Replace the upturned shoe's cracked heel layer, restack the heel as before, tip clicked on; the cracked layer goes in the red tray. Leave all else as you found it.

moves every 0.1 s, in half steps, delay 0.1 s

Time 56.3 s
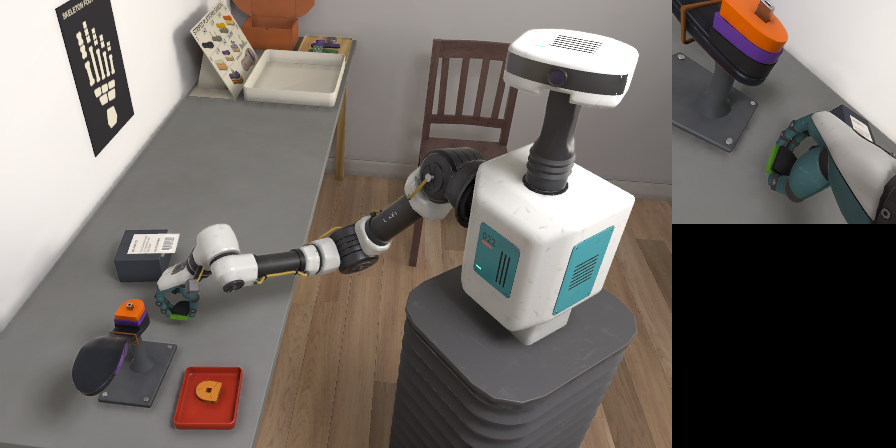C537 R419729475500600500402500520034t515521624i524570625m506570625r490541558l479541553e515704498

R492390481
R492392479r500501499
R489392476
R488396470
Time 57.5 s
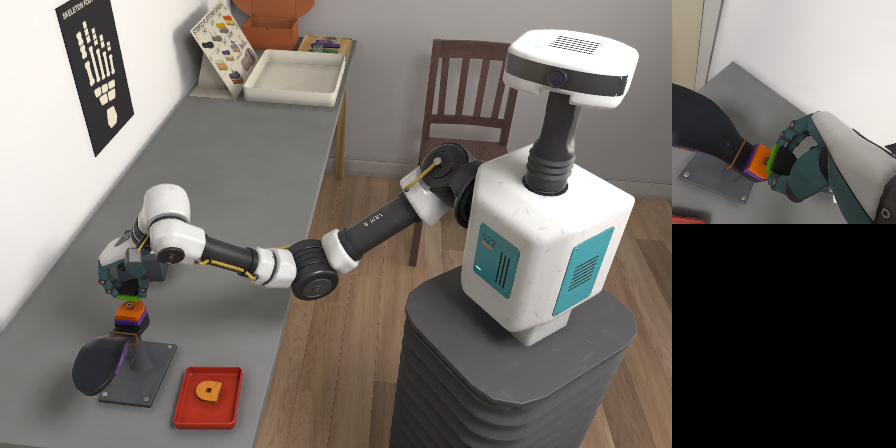C537 R405692449501600500402501519034t515521624i524570625m506570625r490542557l478542552e493688461

hold
hold
R502506500
R502512500
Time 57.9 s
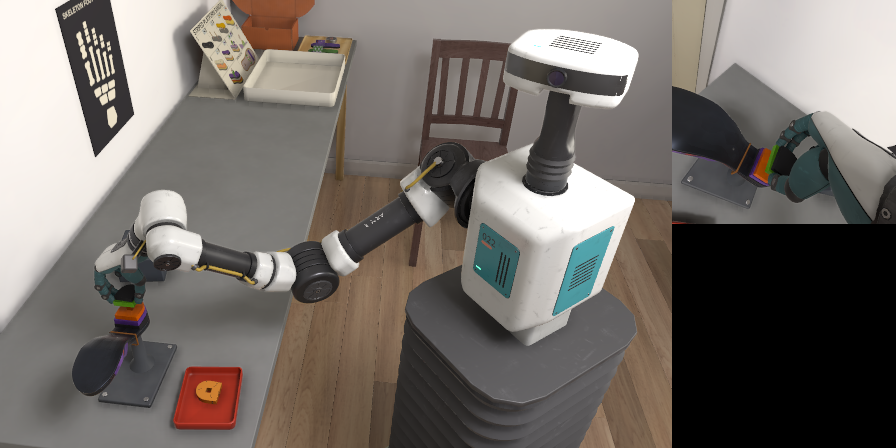C537 R404693447500600500402500519034t515521624i524570625m506570625r490542557l478542552e493688460

R502516500
R502510500498500502500
R502506500
R502504500
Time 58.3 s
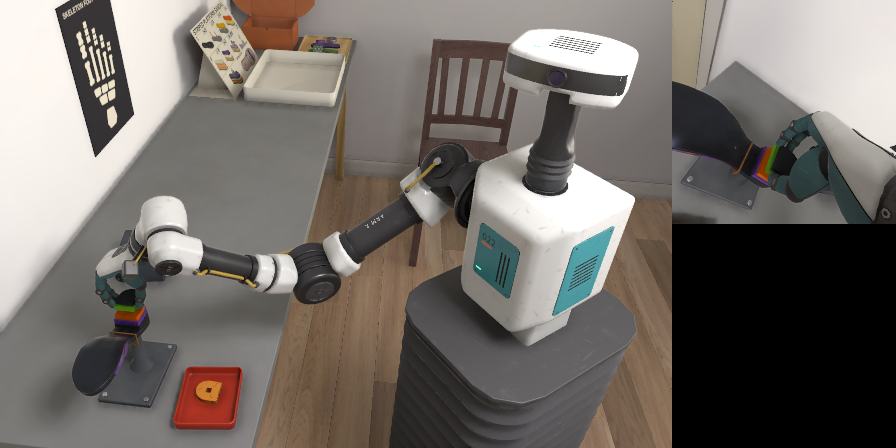C537 R404696447500600500402500519034t515521624i524570625m506570625r490542557l478542552e494689460

R504502499
hold
hold
hold
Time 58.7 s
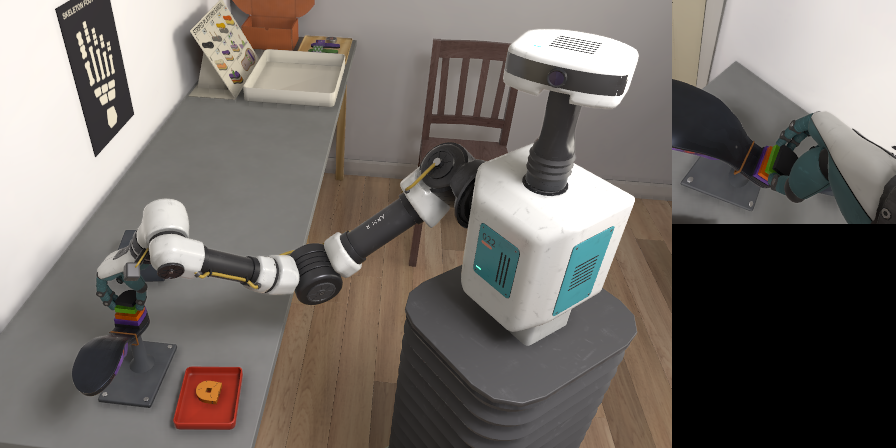C537 R404697447499600499402499519034t515521624i524570625m506570625r490542557l478542552e495690461

R502502500
R502506500
R504506499
hold
hold
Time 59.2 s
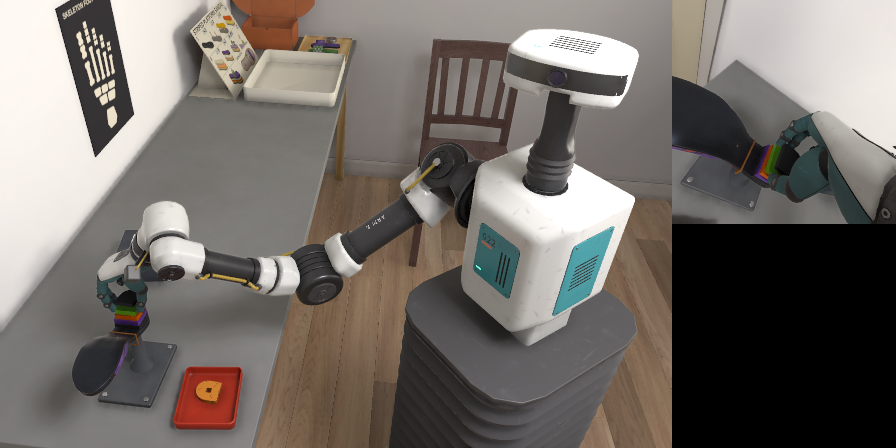C537 R404699447499600499402500519034t515521624i524570625m506570625r490542557l478542552e495690461

R502496500
hold
Rt502520495i499490498m500491497
Rt500501500i500500501m500499500
R504496499500502500500t500498500i500502500m500502500
Rt500496500i500504500m500504500
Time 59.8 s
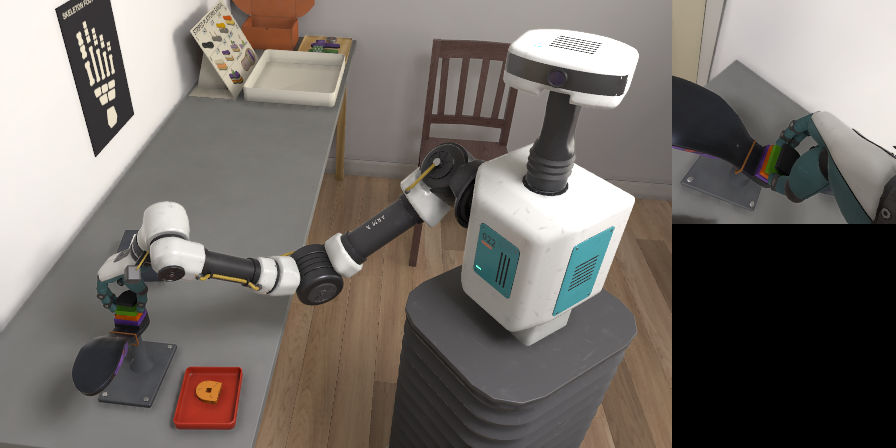C537 R403699447499600499402500519036t515520624i524571626m506571625r490542557l478542552e495690461

R504486499t500492499i500508499m500508499r500499502l500499501
R502468500500498500500t500494500i500508500m500508500r500500504l500498504
R502454502t500497500i499504500m500504500r500499503l500499503
R506454507502500502500t500501500r500499506l501498503
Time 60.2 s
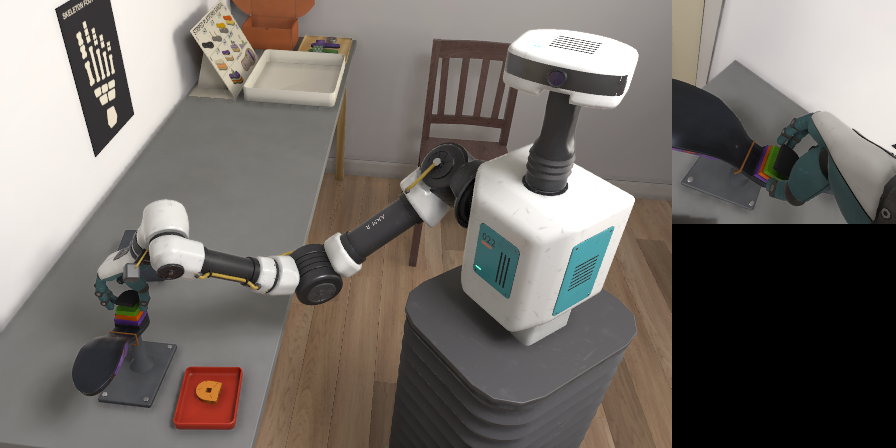C537 R404697447500600499402500519050t515513624i524579625m506579625r490541558l478540553e494689461

R508466507m500499500l501499504
Ri500499500r500500504l501499504
R504492501500500502500r500500502
Rr500500502
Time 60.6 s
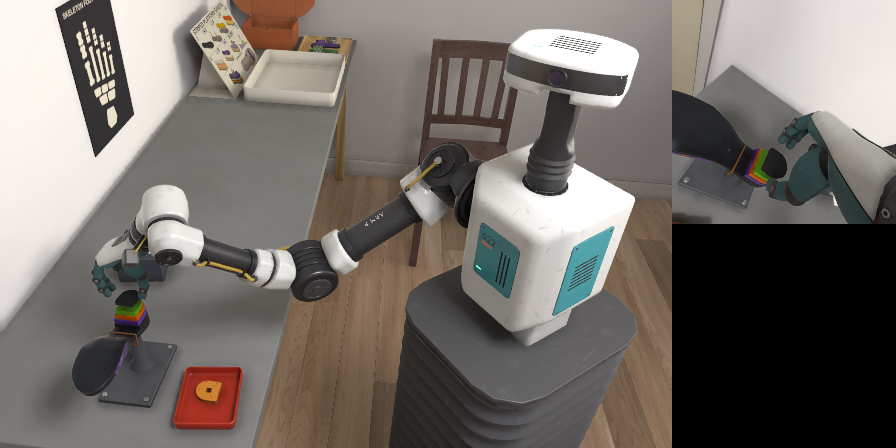C537 R404690449499600500402499519050t515514624i523579626m506579625r490540564l479539558e493687460

Rl500500501
Rt500506500i500494500m500494500
Rt500512500i500488500m500488500
Rt500512500i500487500m500488500
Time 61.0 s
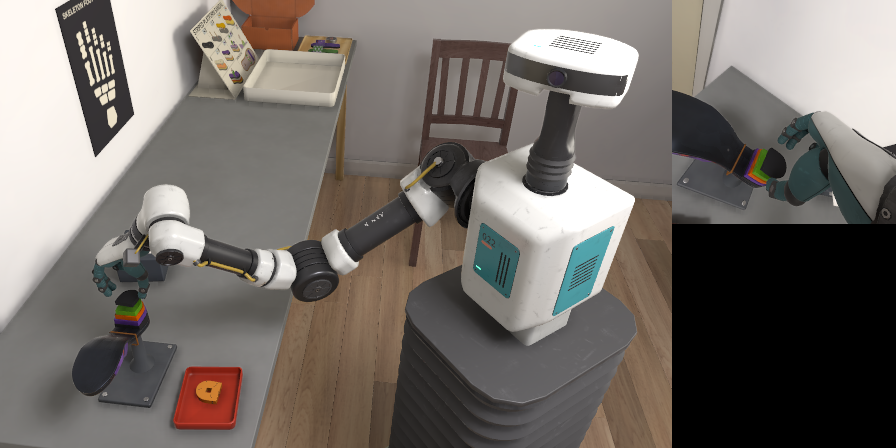C537 R404690449498600500402498519047t515515624i524578626m506578625r490540566l479539559e493688461

Rt500510500i500487500m500488500
Rt500509500i500494499
Rt500508500i500494499m500495500
Rt500501499m500498499
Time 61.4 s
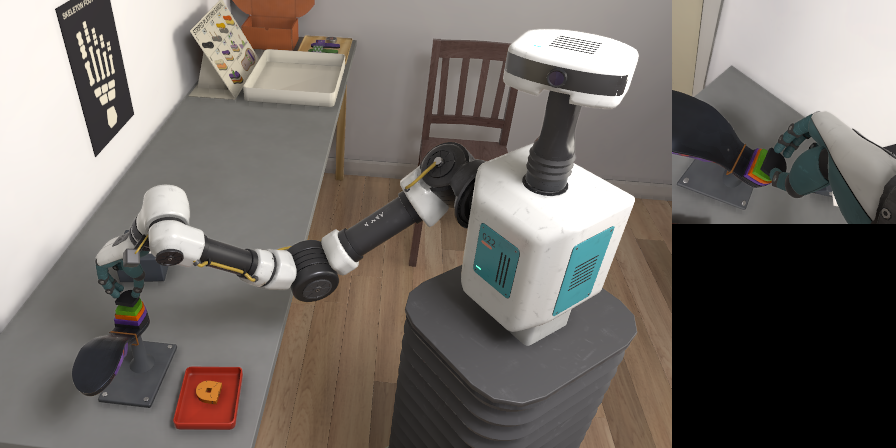C537 R404690449498600500402498519019t515529624i524562626m506563625r490540566l479539560e493688461

Rt501511496i499490498m500492497r500500498l500501498
Rt500503499i500499500m500498499r500500499l500501500
Rt502515496i499495498m499494498r500500498l500501498
Rt500496503i501504502m500502502r500500501l501500501
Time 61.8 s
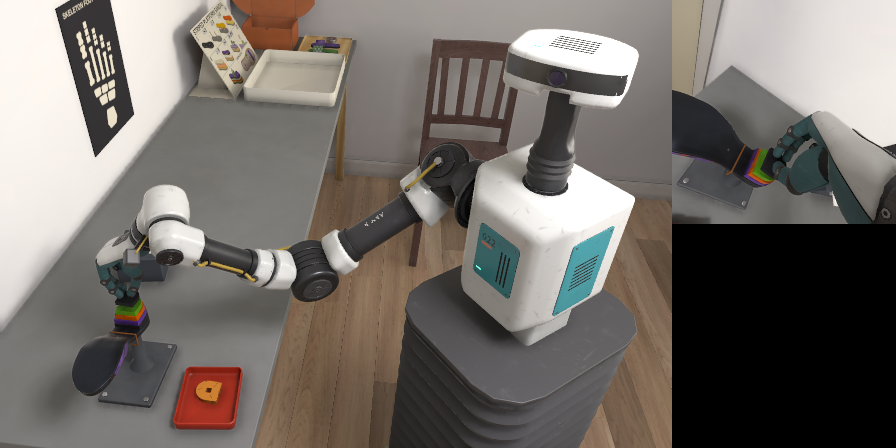C537 R404690449498600500402498519003t515538622i523555624m506557623r490540565l478539559e493688461

Rt500501500i500498500m500498500r500500501l501500500
R502498500t501511496i499493498m500493498r500500498l500500498
R502504500t499496501i500502500m500502501r500500501l500500501
R504512499500496500500r500500501
